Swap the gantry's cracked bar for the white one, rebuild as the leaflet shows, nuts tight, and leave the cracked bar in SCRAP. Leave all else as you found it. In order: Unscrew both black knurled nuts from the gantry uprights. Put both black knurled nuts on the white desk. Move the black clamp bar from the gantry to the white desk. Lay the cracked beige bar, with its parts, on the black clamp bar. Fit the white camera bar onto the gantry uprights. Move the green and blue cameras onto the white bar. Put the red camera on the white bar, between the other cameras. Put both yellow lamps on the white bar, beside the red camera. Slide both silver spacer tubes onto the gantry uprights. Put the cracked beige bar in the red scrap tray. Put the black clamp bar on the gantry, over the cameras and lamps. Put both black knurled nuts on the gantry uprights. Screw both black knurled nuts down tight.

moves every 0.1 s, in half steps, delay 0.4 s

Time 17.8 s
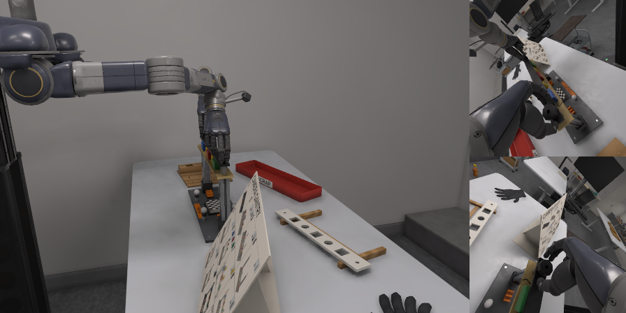C517 R491580520500600500509500400044t515517624i523576625m506576625r490540566l478539560e458516478 L470580604500600500491500600045t515483624i524423625m506424626r490460566l479461559e395529629

hold
R499500496
hold
R497500495
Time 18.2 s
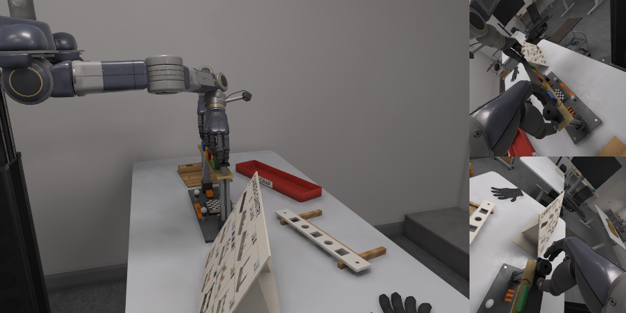C517 R491580520500600501507501400044t515517624i523576625m506576625r490540566l478539560e458515478 L469580604500600500493500600045t515483624i524423625m506424626r490460566l479461559e395528629

hold
hold
R499498498500498500500t500501500i500498500m500498500e498494508 L498500497500498500500t500499500i500502500m500502500e503500498
R499500498500496500500t500505500i500495500m500495500e497488507 L498500497500496500500t500495500i500505500m500506500e501508497
R498498497500494500500e500486507 L499500498500494500500
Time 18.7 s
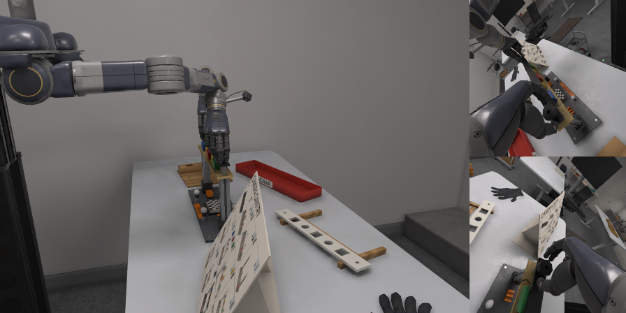C517 R491580520500600501507501400044t515517624i523576625m506576625r490540566l478539560e458515478 L470580604500600500493500600045t515483624i524423625m506424626r490460566l479461559e395528629

R498498497500494500500i500495500m500495500e499492503 Li500505500m500506500
R498498497500496500500t500503500i500495500m500495500e498492501 L498498497502496499500t500496500i500505500m500506500
R498500497500494500500t500503500i500495500m500495500e499498498 L498498497502494499500i500505500m500506500
R498498497500492500500t500500501i500495500m500495500 L498498497500492500500t500501500i500505500m500506500
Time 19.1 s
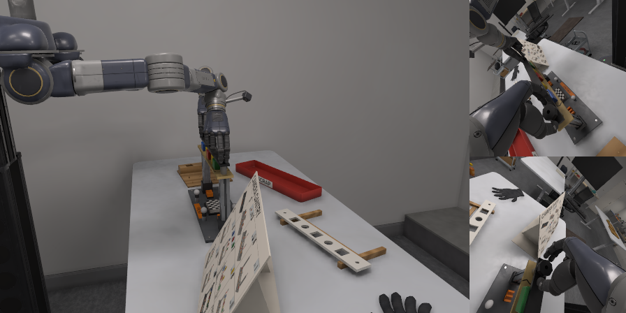C517 R491580520500600500508500400043t515517624i523575625m506575625r490540566l478539560e458514478 L470580604500600500492500600043t515483624i524424625m506425626r490460566l479461559e395529629

R498500497500488500500t500498500i501500500m500495500 L496498498500486500500i500505500m500500499
R499500498500474500500i500501500m500495500 L496498498500474500500i500505500
R497500499500456500500t500502500i500499500m500499500 L499498498500456500500i500505500e462504515
R497498499500430500500t501508499i499496499m500499499r500500499 L500498500500430500500t501497500i500501500m500502500
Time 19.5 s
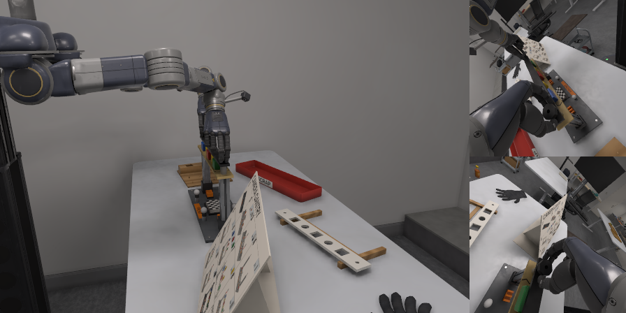C517 R491580520500600500513500401032t515521624i523568625m506568625r490540566l478539560e458512478 L470580604501600501488499599031t515478624i524431625m507432626r490460566l479461559e394530629

R497498499501408502500t501512498i499493498m500497498r500500497l501500497e503466440 L497498499502408499500t501491499i499502499m500505499r500500499l500500499e422502528
R498500497501404502500t501513497i499493498m500496498 L497498499501404497500t501489498i499503498m499507498r500500497l501500497
R498498497500412500500i499492498r500500497 L499498498499410498500t501488498i499505498e447476518
R497498499500418500500t500513497i499491498m500495498r500500497l501501497 L500498500499416498500t501488497i499506498m499509497r500500497
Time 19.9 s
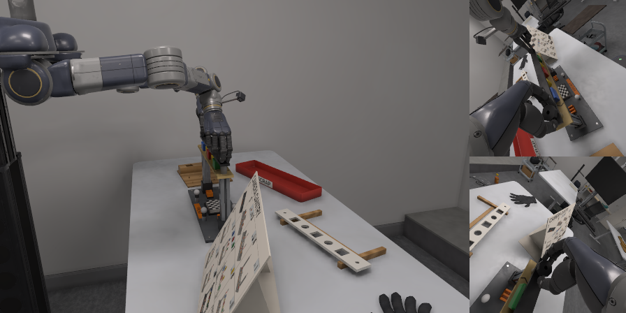C517 R491580520500600500528500404031t515520624i524568626m506564625r490540566l478539560e459510475 L470580604500600500473500596031t514480624i524436626m507433625r490460566l479461559e388531632

R498498501500422500500 L500498500499422498500t501487497i499507498m500510497r500500497l501499497e486472507
R498498501503426501500r500500497 L498498501500424500500t501486497m500511496
R497498499501426502500t500513497r500500497l500500498 L497498499498424501500t501489498m500510497r500500497
R496498501501424502500l500500498e482498430 L498498501500422500500t500491498i499505499m500508497r500500497l500500498
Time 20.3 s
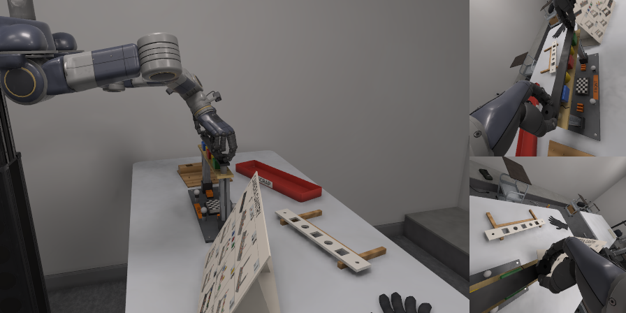C517 R491580520499600500585500447027t516524624i523567625m506563624r490540563l479539557e459504461 L470580604500600501416500554027t515476624i523437625m506432626r490460563l479461557e373529636

R496498501500422500500r500501497l500500498 L498498501500420500500i499504499l500500498
R496498501500424500500e480496444 L498498501500422500500r499499498
R496500501501428502500t501516496i499489497m499494498l500501499 L498498501500428500500r499499498l500499499
R497500499501432502500r500501499l500501499 L497498502500430500500l500499499
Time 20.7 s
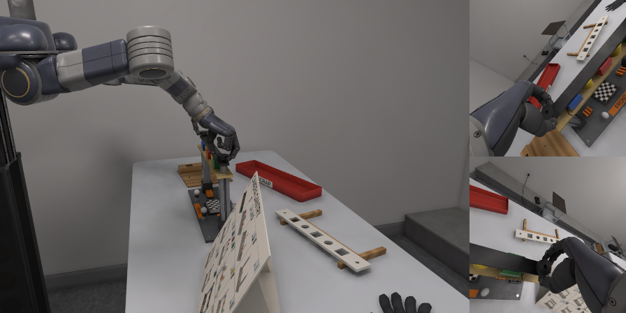C517 R492580520499600499600501502026t515524624i524567625m506563624r490540560l479540554e457502446 L470580604500600500400500499026t515476624i524438625m506433625r491460560l480460554e372524637

R497498499501434502500 L496498501500432500500e563504475
R497498499500438500500t502515497m500494498r500501499l500501499 L497498499502436499500
R496500498500440500500 L496498498500440500500r500498499l500499499
R496498498500436500500 L496498498500438500500
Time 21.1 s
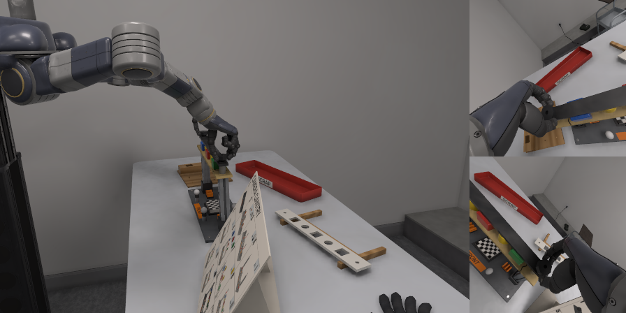C517 R492580520499600499583501555026t514524624i524567625m506563624r490541557l479540552e453501433 L470580605500600500416500446026t515477624i523438625m507433625r490460558l479460552e382525635

R496498498500428500500r499501499e503602501 L496498498500430500500t500489498i499505499m499509497e560510460
R496498498500424500500e506612520 L495498496500426500500t500487497i499506498m499510496e561494457
R495500496500422500500 L495498496499424503500t501485497i499507498m499511496r500499500e561472457
R495500496500420500500 L495498496499422503500e561454455
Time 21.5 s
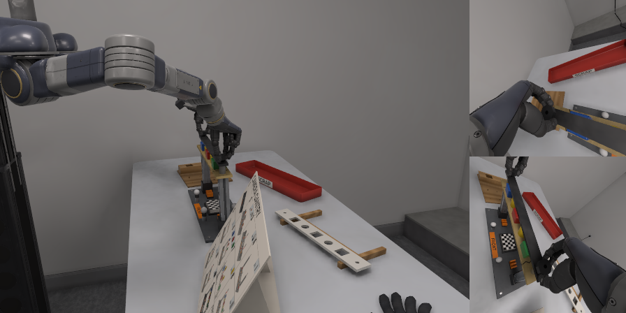C517 R492580520500600499549501587026t515524624i524567625m506563624r490542557l478541551e451508428 L470580605500600500451500413026t515476624i523437625m507432625r490459557l479459551e394527630

R494498499500430500500 L493498497500432500500t500486497e550454460
R494498499500452500500 L495498496499452498500e533466471
R494498499499474498500 L495498496497474499500e519478482
L495498496498490501500
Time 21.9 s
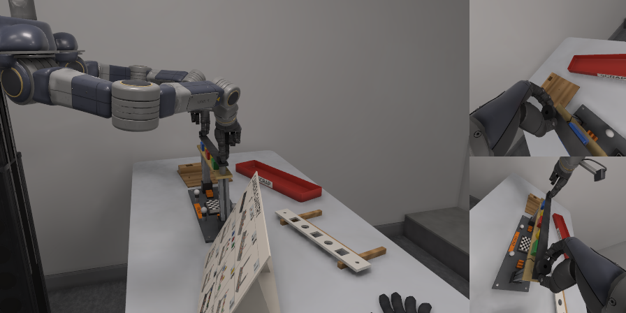C517 R492580520500600499497501600026t515524624i524567625m506563625r490542556l478542551e452527430 L470580605500600500503500400026t515476624i523437625m506433625r490458556l478458551e406525622

R496498498500498500500
hold
L495498496
Rt501508498i499495499m500497499 Lt500493498i500503499m500506498
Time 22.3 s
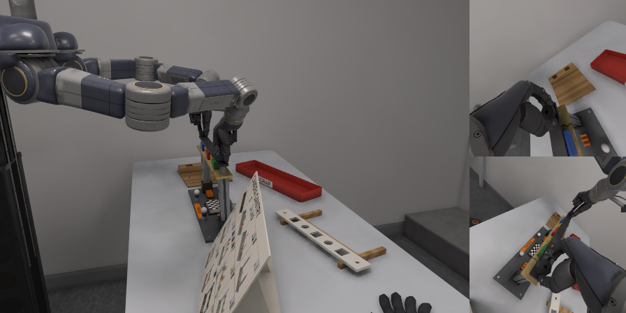C517 R492580521500600500460500592026t514524624i524567625m506563624r490542556l478542551e455528439 L470580605500600500540500408026t515476624i524437625m506433625r490457556l478458551e413518616

R495498496500504500500t500501500i500500501m500499500 L495498496500506500500t499500500i500501500m500501500e502488499
R495498496500516500500t500498500i500502500m500502500e502504499 L495498496500518500500t500502500i500498500m500498500e498474504
R497498495499532498500t500498500i500503500m500503500 L495498496498534501500t500503500i500497500m500497500
R498500497499554498500t501497500i500504499m500504500 L496498498498554501500t500503500i500496500m500496500e475476524
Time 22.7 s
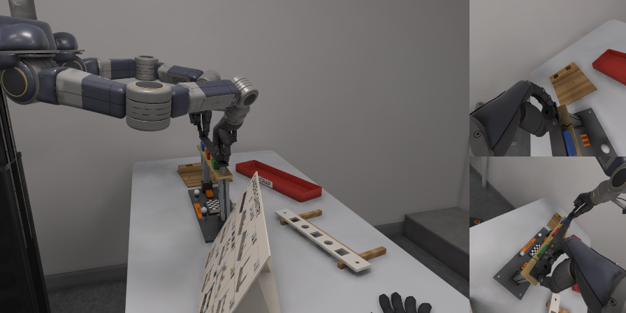C517 R492580521500600500459500591026t514524624i524566625m506563624r490542556l478542551e455528440 L470580605500600501541501409026t515476624i524437625m506433625r490457556l478458551e414517616

R498500497500576500500t501493500i500508500m500511500r500499502l500499501 L497498499500576500500t500507500i500489500m500493500r500501502l500501501
R499496498502586499500t501495500m500512500r501497503l501497503e481470450 L497496499500586500500t500504500i499488500r500500504l501503503
R497496499502582499500t501497500m500511500r500498506l501498505 L496498498500580500500r500501504l501502505
R496496501502574499500m500504500r500499504 L497498499499574498500i500497500r500503505l500501504
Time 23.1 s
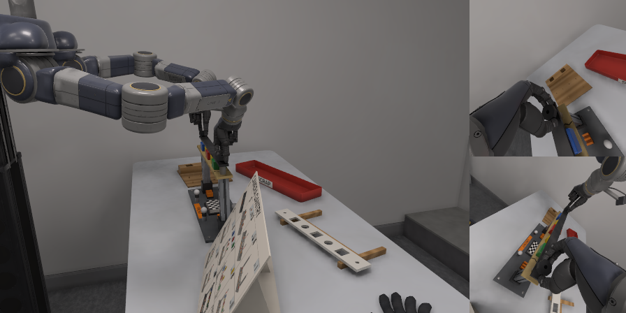C517 R491580520500600499476501597031t514522624i524569626m506566625r490542556l478542551e454528436 L470580605500600501524501403031t515479624i524434625m506430625r490457556l478458551e412513617

R496498501500570500500t500501500m500499500r500500503 L498498501500570500500i500501500r500503504l500500502
R497498499500572500500r500500502l500501503 L498498501500570500500r500501504l500500503
R497498499500572500500r500500502e512484518 L497498499500570500500r500499503e439490528
R497496499500578500500r500500502l500500503 L497498499500576500500r500500502l500500503
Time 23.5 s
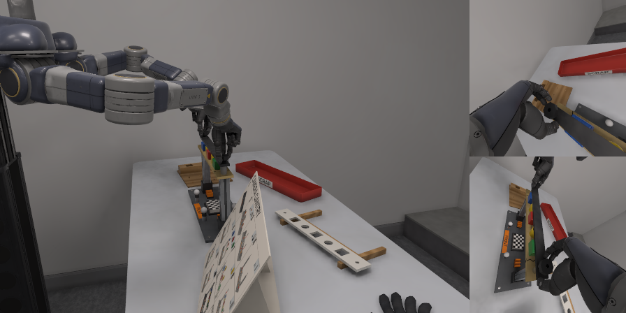C517 R491580520500600499535501594046t515517624i524576626m506579625r490540560l479539554e450522426 L470579604500600501465501406045t515483624i523422625m506424626r490458560l479461554e402509625

R500496500502584499500r500500502 L496498498498582501500r500500502e434492524
R500496500502582499500r500500502 L497496499499580498500
R499498498500574500500r500500502 L498498501499572498500l501500501
R499500498500568500500e523504559 L497500499500566500500
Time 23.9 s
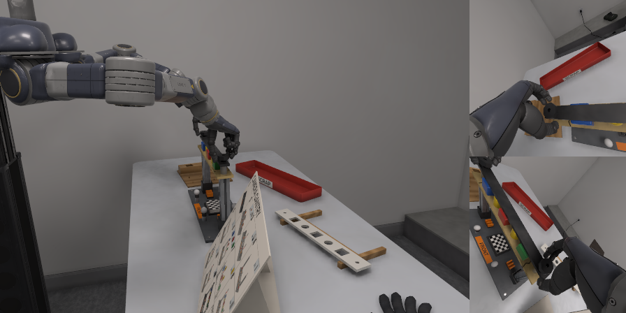C517 R491580520499600499578502563044t515517624i524576626m506577625r490540563l478540558e451515427 L470579605500600501422500438044t515483624i523424625m506424626r490459565l478461558e389507632

R499500498500564500500 L500496500500564500500
R499498498499562498500 L500496500500562500500
R497498499500562500500e513510563 L499496498499562498500
R497498499500566500500 L498498497500566500500e498596501
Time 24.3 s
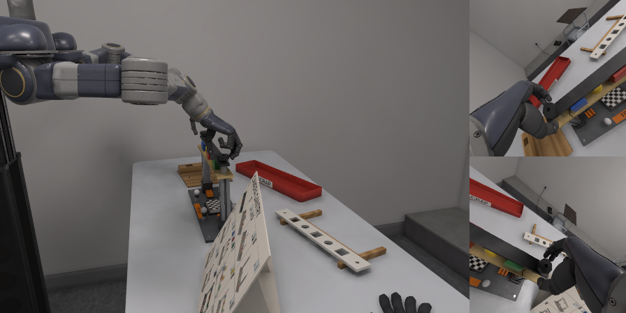C517 R491579520499600500599501516044t515517624i524576626m506577625r490540565l478539559e456516437 L469579605500600500401500485044t515483624i523424625m506424626r490460566l478461559e376506636

R499500498500574500500 L499498498502576499500e519620490
R499500498500582500500e505512576 L496502498500584500500
R499498498498580501500e502484575 L498500497500582500500
R498498497498574501500e499466568 L499496496502576499500
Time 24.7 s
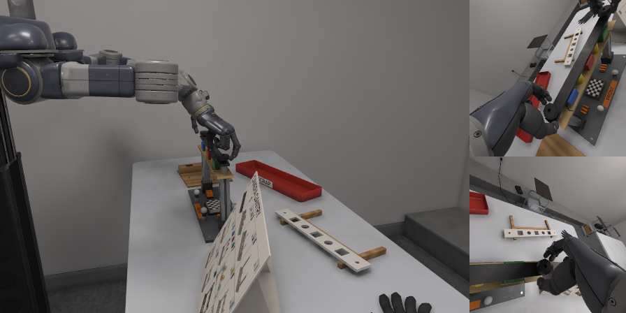C517 R491579520500600501593500463044t515517624i524576626m506577625r490540566l478539559e459517450 L470579605500600500407500536044t515483624i523424625m506424626r490460566l479461560e372512638

R498496497500556500500e495466551 L498496497502558499500e538496485
R498496497501534497500e496472534 L498498497502536499500
R498498497502516499500 L496498498503518501500e522504490
R498496497500506500500
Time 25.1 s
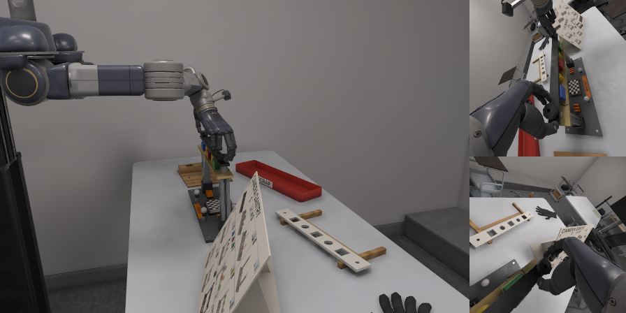C517 R491579520499600500562500422044t515517624i524576626m506577625r490540566l478539559e460517466 L470579605500600500437500578044t515483624i523424625m506424626r490460566l479461560e379529635

R498500497
hold
Rt500503500i500496499m500497500 Lt500497500i500503500m500504500
R499500498500496500500t500505500i500494499m500496500 L498500497500498500500t500495500i500505500m500506500
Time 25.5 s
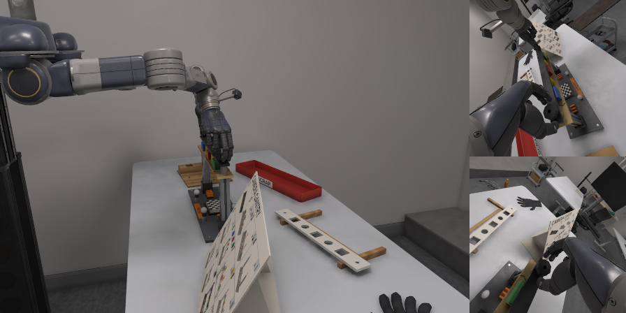C517 R491579520500600500536500407044t515517624i524576626m506577625r490540566l478539559e459512473 L469578605501600500464500593044t515483624i523424625m506424626r490460566l479461560e386529633

Ri500494500m500496500 L498500497500496500500i500505500
R498500497500496500500t500504500i500496500m500496500 L499500498500494500500t500496500i500505500m500506500
R498500497502494499500t500504500i500496500m500496500 L499498498500494500500t500497500i500505500m500506500
R498498497502494499500t500504500i500495500m500496500 L498498497500494500500t500497500i500505500m500501499
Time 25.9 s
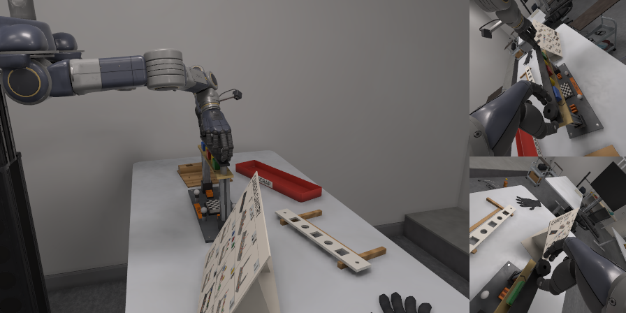C517 R491579520500600500536500407041t515519624i524574625m506575625r490540566l478539559e459512473 L469579605501600501464500593042t515482624i523425625m506426626r490460566l479461560e386529633

R498498497500494500500t500499500m500496500 L498498497500494500500t500496500i500505500m500500499
R498498497500492500500i500501500m500496500 L497498499500492500500t500501500i500503500
R499498498500488500500m500496501 L497498499500488500500t500495499i500503499m500506499r500500499
R499500498500476500500m500496501 L499498498500476500500t501489498i499505498m500509498r500500497l500500497
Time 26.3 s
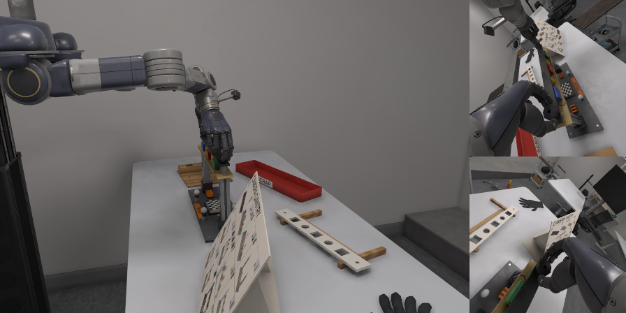C517 R491579520500600500540500408032t515523624i524569625m506570625r490540566l478539559e459512472 L470579605500600500460500592031t515478624i523432625m506431626r490460566l479461560e386529633

R498500497500460500500m500495500e501482476 L498498497502460499500t501490498i499504498m500507498
R498498497500438500500t500506499i499497500m500499499 L497498499502440499500t502489498i499504499r500500497e453486517
R499498498500422500500t500510498i499495499m500498498r500500497l501500498 L497498499500422500500t502488497m499506498r500500497l501500498
R497498499500418500500 L499498498500416500500t502487497i499506499m499508498l501499498
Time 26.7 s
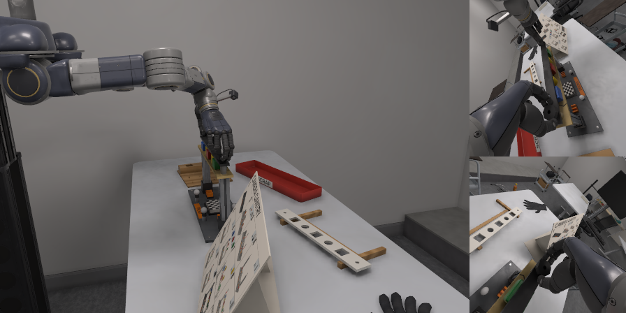C517 R491579520500600500547500412031t515521625i524569625m506566626r490540566l478539559e459511471 L470579605500600500453500588030t515477624i524434626m506432625r490460566l479461559e384530633

R499498498500422500500t500511498i500495499m500496498r500500497l501500497 L498498497500420500500t501486496i499507498r500500497l501499498
R499498498501426502500t500511498i499494499m500495498r500500497e490486435 L498498497500426500500t501485496i499508498m500510497r500500497l500500498
R499498498503428501500t500512498r500500497l500500498 L498498497500428500500l500500498e504468502
R497498499502428499500t500511498i499493498r500500497l500500498e483486434 L498498497500426500500m500509497r500499497l500500498
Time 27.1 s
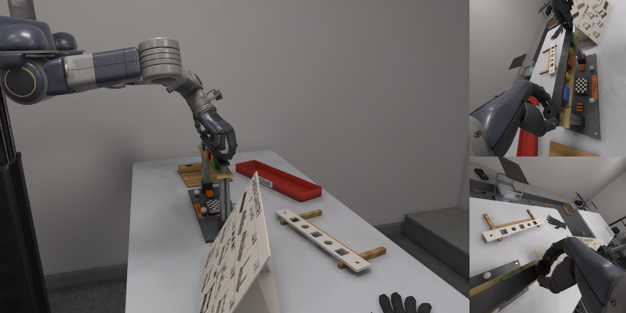C517 R491579520500600500578500438029t516522624i524569626m506565625r490540565l479539559e459506462 L470579605500600501422499563028t515476624i524434625m506432625r490460563l479461556e375527636

R497498499500428500500r500500497l500500498 L499498498500426500500i499507498l500499498
R497498499500426500500 L500498500500426500500
R497500499501426502500r500501497l500501498e479490447 L500498500500424500500r499499499l500499499
R496500498501426502500t501513497m500494498l500501498e480482458 L499498498500424500500
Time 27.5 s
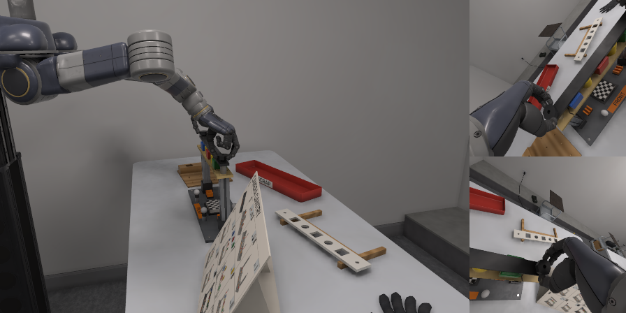C517 R491579520500600500600500490028t515524624i524569626m506565625r490540562l479540556e458503447 L469579605500600501401499511027t515476624i524434625m506432625r491460559l479460554e371519638

R496500498500428500500t501515497i499492499 L499498498500428500500
R497500499502434499500t501516496i499491498m500493497r500501499l500501498 L497498499500432500500t501484496r500499499l500499499e561504476
R499500498502438499500i499490498e495534477 L497498499500436500500
R499498498500440500500r499502499l500501499 L496498498500440500500
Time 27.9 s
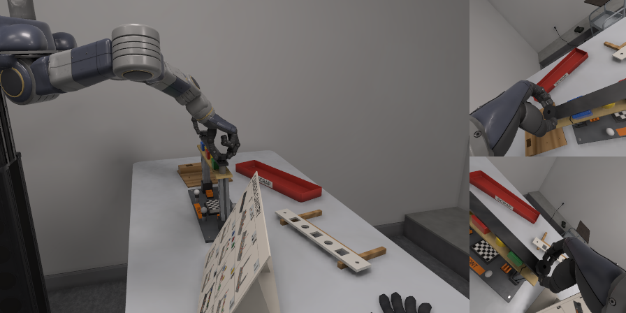C517 R491579520499600499587501550028t515524624i524569625m506565625r490540558l479540553e454501435 L470579605499600501413500450027t515476624i524434625m506432625r490459557l479459552e379518636

R497500499500436500500e503598486 L499498498500436500500
R496498501500428500500t501513497i499492498m500494498e501626497 L497498499500430500500
R496498498500422500500t501511498m500495499r500501499e505620526 L496498498500426500500e559510456
R496500498500420500500t502510498i499493499 L496500498498422501500e560484453
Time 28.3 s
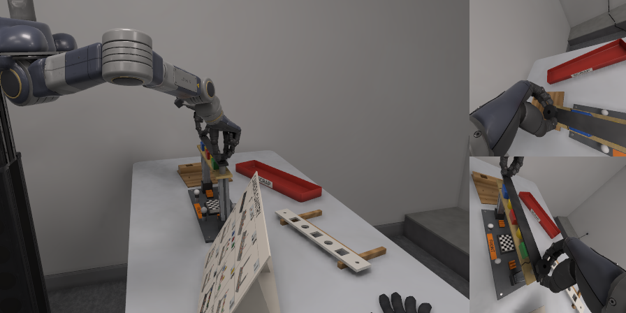C517 R492579520500600500553500585027t515525624i524569625m506565625r490541557l478541551e451504428 L470579605499600500447500415027t515476624i524434625m506432625r490458556l478458551e392519631

R494500499499418498500i499493498e522534562 L496500498498420501500e559458451
R494500499499432498500m500495498 L497498499500434500500e546458460
R494498499500454500500e510504534 L497498499500456500500e529472471
R496498498500476500500t502513497i499492498m500495498 L497498499500478500500
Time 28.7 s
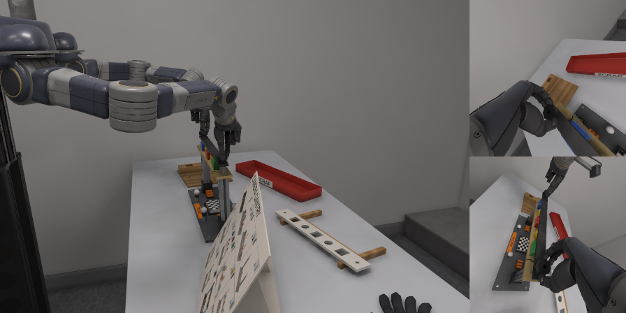C517 R492579520500600500502500600027t514524624i524569625m506565625r490543556l478542551e451526428 L470579605499600500498500400027t515476624i524434625m506432625r490458556l478458551e404522624

Rt502515496i499491498m500494498 L496498498500492500500
Rt502516496 L496498498
R496498498499500498500
Rt502514497i499492498 Lt501486497i499506499m500508498r500499500
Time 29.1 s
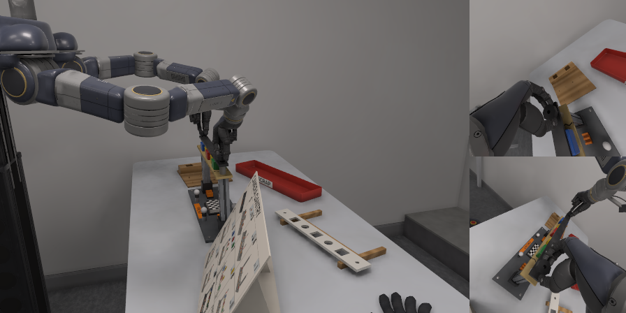C517 R492579520500600501460499592028t515524624i524568625m506564625r490543556l478542551e455530438 L470579605499600499540500408027t515476624i524434625m506432625r490458556l478458551e413514616

R496498498499502498500t501506499i499496499m500497499 L497498499500502500500t500494499i500503499m500504499e504490495
R496498498499506498500t500499500i500501500m500501500 L497498499500506500500t500501500i500499500m500499500r500501500e504482495
R498500497499520498500t500498500i500502500m500502500 L496498498500518500500t500502500i500498500m500498500r500501500e497478502
R498500497499536498500t501497500i500503500m500503500 L496498498500536500500t500503500i500497500m500497500
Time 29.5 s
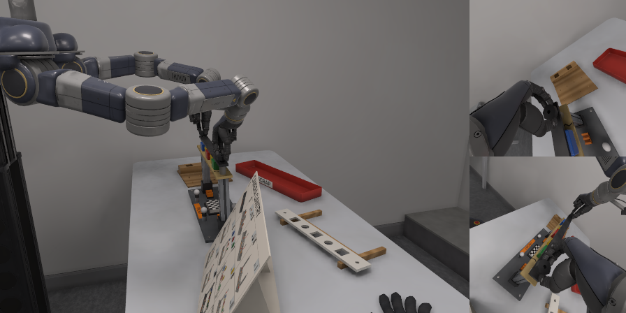C517 R491579520500600501459499591027t514524624i524568625m506565625r490543556l478542551e455530440 L470579605499600499541500409027t515476624i524434625m506432625r490458556l478458551e414513616

R498500497500558500500t501496500i500504500m500504500 L497498499501558497500t499504500i500496500m500496500e476474521
R498500497500580500500t501494500i500506500m500510500r500499502l500499501 L498500501499578498500t499506500i500492500m500493500r500501502l500501501
R497496499500586500500t500496500m500510500r500498506l501498505e482478454 L497498499500586500500t500503500r500501506l501502505
R496496501500580500500r500499504l500499504 L497496499500580500500t500502500r500501506l500502504e449490539
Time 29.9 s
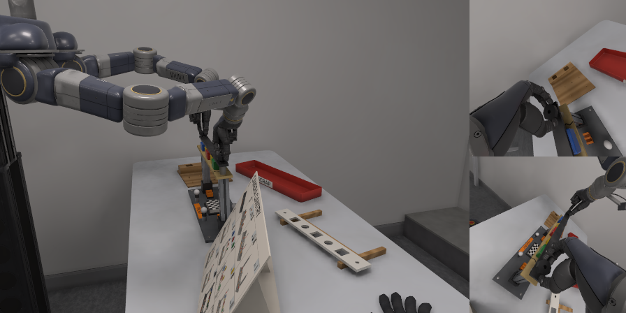C517 R492579520500600500468500595031t514522624i524570625m506567625r490543556l478542551e454530438 L470578605499600499532500405031t516478624i524432625m506431626r490458556l478458551e413510616

R497498499500574500500m501502500r500498504l501498504 L497498499500574500500l501502504
R498500501500574500500t501500500m501499500r500499505l501499505e501472494 L500500500499572498500l500501504
R498498501502574499500l501499504 L500498500499572498500r500500502l500501504
R498498501502576499500m500499500r500501503 L497500499500574500500l500500503e438490529
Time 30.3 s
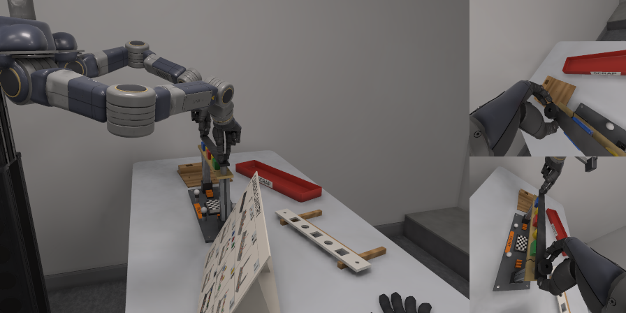C517 R491579520500600500524500597044t514517624i524576625m506577625r490541559l478540553e450528427 L470578605499600500475500403043t515482624i524425625m506424626r490459560l479460553e405504623

R498498501500582500500r500500502l500500501 L497498499500580500500r500500502
R497498499500586500500 L497498499499584498500r500500502e434494524
R500498500500580500500 L497498499499578498500
R500498500500570500500e524504561 L498500501500568500500
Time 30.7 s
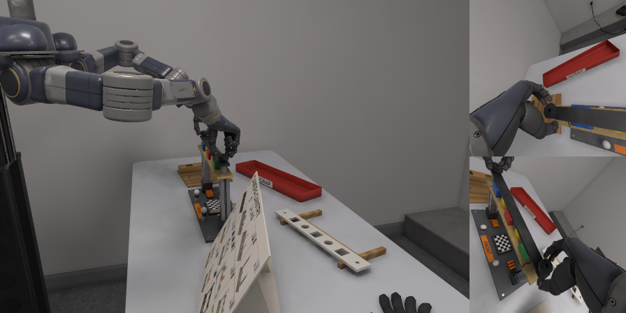C517 R491579520500600500571500570044t515517624i524576625m507577625r490540565l479539559e450521425 L470579605499600500428499431044t515483624i524424625m506423626r490459563l478461558e392503631

R499500498500564500500 L500500500500564500500
R499500498500562500500e518502560 L499498498499562498500
R499500498500562500500 L499498498499560498500e483562511
R499498498500560500500 L499496498500562500500e489592509
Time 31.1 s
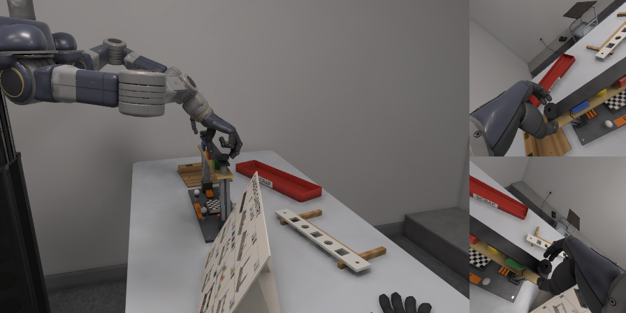C517 R491579520500600500598500518044t515517624i524576625m506577625r490540566l479539559e455521435 L469579605499600501402499483044t515483624i524424625m506423626r490459565l479461559e379501635

R497498499500566500500 L497498499502568499500e500620500
R497500499500576500500 L497500499502578499500e520620487
R499500498498580501500e505496576 L496502498500582500500
R498500497498578501500e503476573 L498500497500580500500
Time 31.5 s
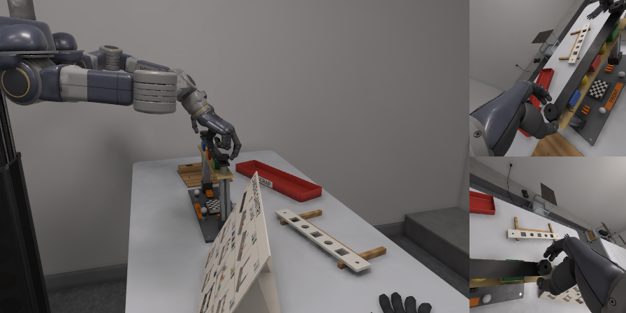C517 R491579520500600500596500471044t515517624i524576625m506577625r490540566l479539559e458521448 L470578605500600500404499528044t515483624i524424625m506423626r490459565l479461559e373508637

R499498496500568500500e500466558 L499498496502570499500
R498498497502548499500e499468542 L497498495502550499500
R498498497502526499500 L498498497500528500500
R498496497500510500500e500490514
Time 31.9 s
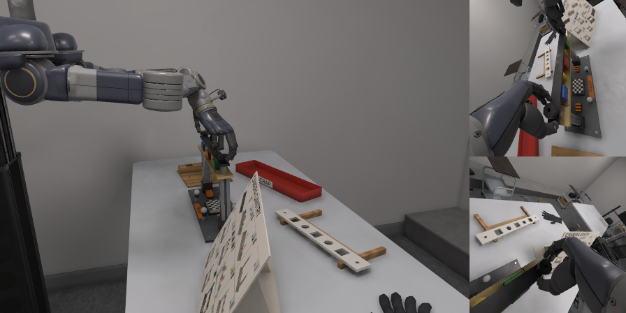C517 R491579520500600500566500425044t515517624i524576625m506577625r490540566l479539559e460523462 L469579605500600500434500575044t515483624i524424625m506423626r490459565l479461559e377529636

hold
L497498499502500499500
hold
L498498497
